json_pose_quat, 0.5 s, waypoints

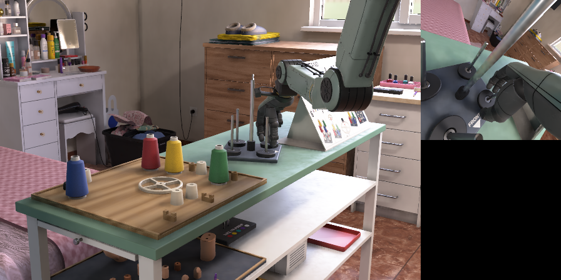R 557 -411 41, 0 -3 -100, 75 -66 2, 53, tips 19 16 149, 31 88 150, 8 88 150, -13 51 67. Base. Camera -245 1083 464, 55 -80 -25, -82 -57 1
{"arm": {"position": [0.557, -0.411, 0.041], "rotation": [0.012, 0.912, 0.409, -0.005], "gripper": 0.053, "thumb": [0.019, 0.016, 0.149], "index": [0.031, 0.088, 0.150], "middle": [0.008, 0.088, 0.150], "ring": [-0.013, 0.051, 0.067]}, "base": [0.000, 0.000, 0.000]}

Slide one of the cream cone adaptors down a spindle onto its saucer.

{"arm": {"position": [0.557, -0.411, 0.063], "gripper": 0.072, "thumb": [0.020, 0.010, 0.149], "index": [0.030, 0.101, 0.150], "middle": [0.008, 0.101, 0.150], "ring": [-0.013, 0.048, 0.079]}}
